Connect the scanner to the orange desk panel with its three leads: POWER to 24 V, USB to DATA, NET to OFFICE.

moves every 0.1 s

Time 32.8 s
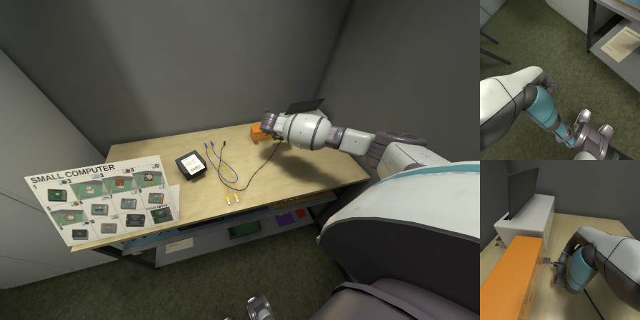C550 R563664433493591541600504506000t525544633i527569636m509555579e618588334 L440711212547588508588453507119t521514652i530370654m506370654e477619105 E469549

R556498511502493504500t502509496i502491495e539468482
R555500509501495503500t502510495i502490494
R555503507500497502500t501512495i502489494
R556502507501498501500
R556503506501498501500t501511494
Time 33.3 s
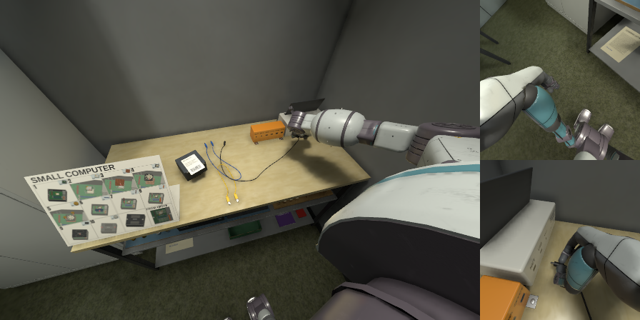C550 R587664438486590542599509514000t525545634i527569636m509555579e634574326 L440711212547588508588453507119t521514652i530370654m506370654e477619105 E469549

R554504505
R544504506500498501500
R532505505
R517503504
Rt501510495i502491495
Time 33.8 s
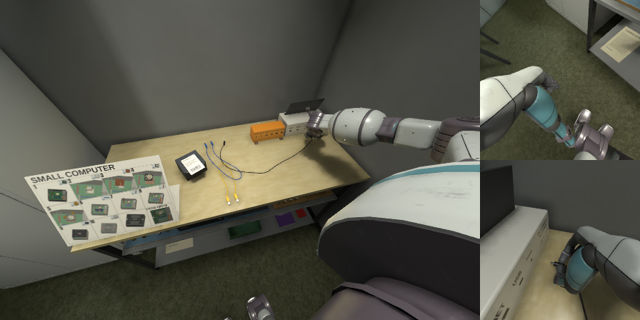C550 R609666441483590541598510518000t525545634i527569636m509555579e639567322 L440711212547588508588453507119t521514652i530370654m506370654e477619105 E469549

Rt501506497i501494497
Rt501505497i501495497
hold
hold
hold
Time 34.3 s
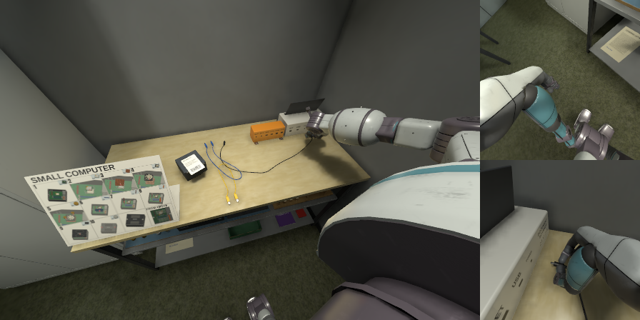C550 R609666441484589542598510517000t525544633i527569636m509555579e639567322 L440711212547588508588453507119t521514652i530370654m506370654e477619105 E469549

R497499506
R495498512499499500500
R493498516498498500500
R493499516e489509509
R493498516499499499500e488508511
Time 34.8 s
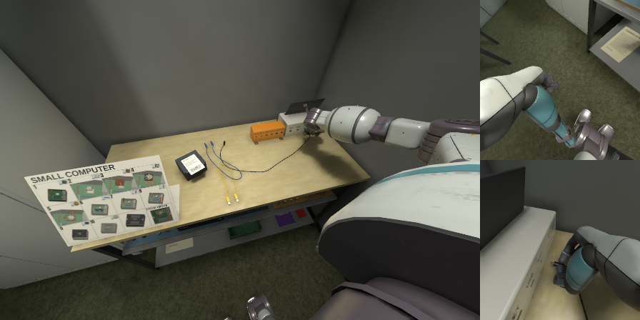C550 R606666447483590539598510519000t525544633i527569636m509555579e636571325 L440711212547588508588453507119t521514652i530370654m506370654e477619105 E469549

R493498515499499499500e489509509
R496499509
R498499504
hold
hold
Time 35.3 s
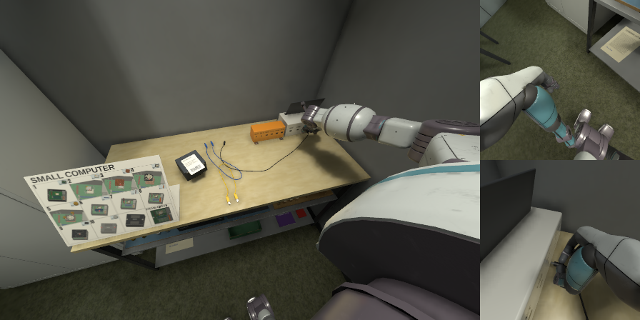C550 R605665450483591539598510520000t525544633i527569636m509555579e633573327 L440711212547588508588453507119t521514652i530370654m506370654e478619105 E469549

R500500502
R500500505
R500500506
R499500505
hold
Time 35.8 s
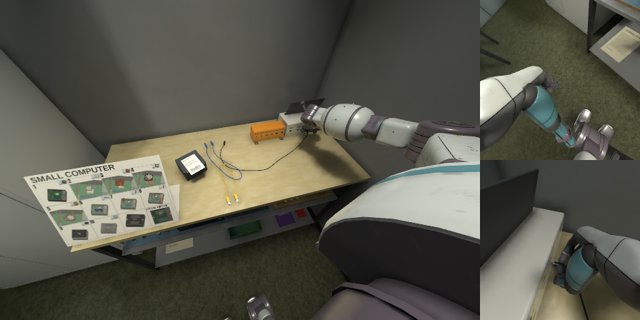C550 R605665452483591539598510520000t525544633i527569636m509555579e632574328 L440711212547588508588453507119t521514652i530370654m506370654e478619105 E469549

R500500501t501506497
Rt501507497i501494497
Rt501506498i501495498
Rt501507497i501494497
R500500501500501500500t502512494i502489494m500500501
